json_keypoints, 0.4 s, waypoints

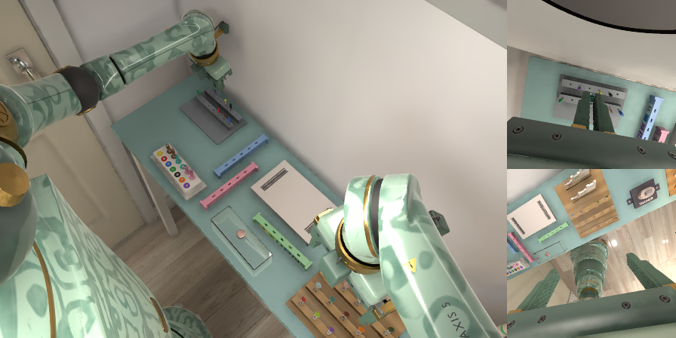R 398 -107 368, 0 0 -100, 0 -100 0, 110. L 495 511 98, 21 5 -98, 24 -97 0, 7. Base. Camera 211 -181 932, 25 43 -87, 88 -48 1
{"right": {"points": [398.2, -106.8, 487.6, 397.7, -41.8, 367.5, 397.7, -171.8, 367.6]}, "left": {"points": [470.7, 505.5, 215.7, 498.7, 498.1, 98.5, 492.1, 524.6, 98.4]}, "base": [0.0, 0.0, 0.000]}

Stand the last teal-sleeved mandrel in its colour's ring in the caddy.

{"right": {"points": [398.0, -106.6, 487.5, 397.6, -41.7, 367.5, 397.6, -171.7, 367.6]}, "left": {"points": [358.5, 414.2, 230.3, 385.9, 406.3, 113.0, 380.6, 430.6, 112.8]}, "base": [-0.1, 0.0, 0.000]}
